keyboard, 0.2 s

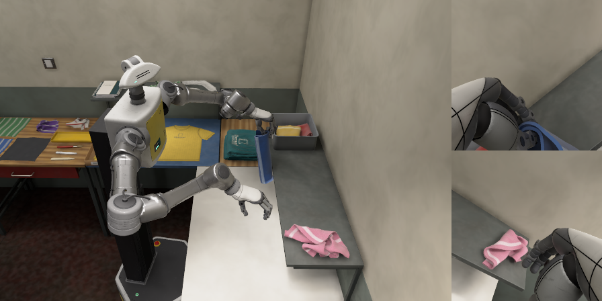R 116 990 912, 17 98 -3, 97 -18 -15, 59, tips 12 13 134, 24 88 136, 6 89 135, -11 89 131. L 206 964 1400, 23 97 -2, -97 23 10, 1, tips 18 -44 133, 27 -61 136, 5 -62 136, -11 -54 132. Base. Camera 1485, 0 61 80, 100 0 0

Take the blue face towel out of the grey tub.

L> d1 f15 x1
